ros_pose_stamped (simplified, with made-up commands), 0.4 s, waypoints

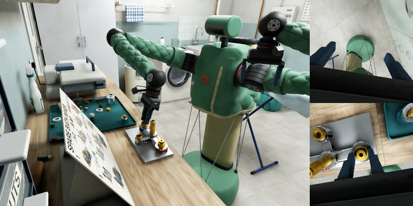R 692 -5 927, 25 -8 -96, -30 -95 0, 31. L 416 361 1157, -1 0 -100, 50 -86 0, 110. Base. Camera 1226 622 1384, -63 -66 -41, -73 68 2
right_pose: {position: {x: 0.6922, y: -0.0048, z: 0.9271}, orientation: {x: 0.980, y: -0.149, z: 0.131, w: 0.020}}
right_gripper: {position: 0.0306}
left_pose: {position: {x: 0.4160, y: 0.3614, z: 1.1567}, orientation: {x: -0.965, y: -0.260, z: 0.003, w: 0.000}}
left_gripper: {position: 0.1100}
base: {forward: 0.0000, left: 0.0000, turn_left: 0.000}

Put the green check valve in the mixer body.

right_pose: {position: {x: 0.6944, y: -0.0061, z: 0.9372}, orientation: {x: 0.980, y: -0.149, z: 0.132, w: 0.020}}
left_pose: {position: {x: 0.4161, y: 0.3614, z: 1.1567}, orientation: {x: -0.966, y: -0.260, z: 0.003, w: 0.001}}
